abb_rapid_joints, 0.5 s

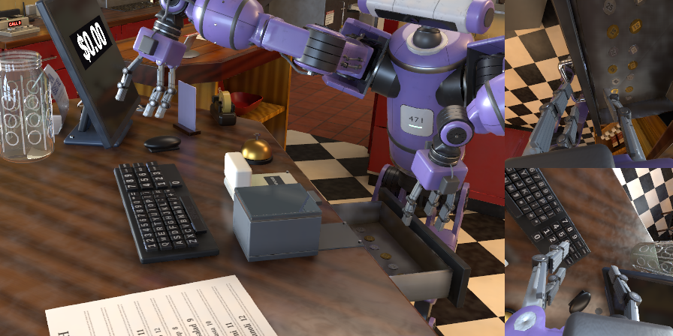R joints 130 16 94 94 95 86 93, 598 -517 309, 35 -21 -91, 3 -97 23, 85. L joints 140 77 -124 135 -70 50 -67, 371 115 104, -18 -18 -97, 70 -72 1, 58. Torso joints 446. Camera 1717 386 759, -81 -43 -39, -49 87 5
T_ROB_R: MoveAbsJ [130.0,16.1,93.8,93.5,95.3,86.5,93.2], vmax, fine, tool0;
T_ROB_R: g_MoveTo 84.8;
T_ROB_L: MoveAbsJ [139.5,76.7,-124.0,135.4,-70.1,50.4,-67.4], vmax, fine, tool0;
T_ROB_L: g_MoveTo 57.8;
Set_torso [446.0];

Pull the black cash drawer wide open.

T_ROB_R: MoveAbsJ [130.0,16.1,93.8,93.5,95.3,86.4,93.3], vmax, fine, tool0;
T_ROB_L: MoveAbsJ [146.2,86.6,-116.4,133.2,-58.3,66.5,-74.5], vmax, fine, tool0;
T_ROB_L: g_MoveTo 84.7;
